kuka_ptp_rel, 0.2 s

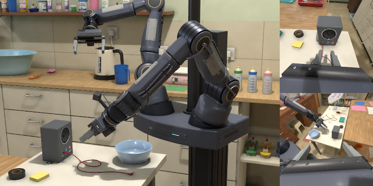R joints 37 -22 -11 108 37 86 79, 295 -331 1186, 57 58 -58, 71 -70 -1, 110. L joints -7 49 6 93 52 25 70, 560 -52 921, 26 -72 -64, -94 -33 -2, 28. Torso joints 507. Camera 1403 1010 1404, -71 -67 -23, -68 73 -2

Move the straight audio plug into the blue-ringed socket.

R: PTP_REL {A1 -0.01, A2 -0.03, A3 0.08, A4 -0.02, A5 0.01, A6 -0.02, A7 0.09}
L: PTP_REL {A1 -0.62, A2 3.99, A3 0.52, A4 -3.28, A5 1.18, A6 -1.84, A7 0.37}
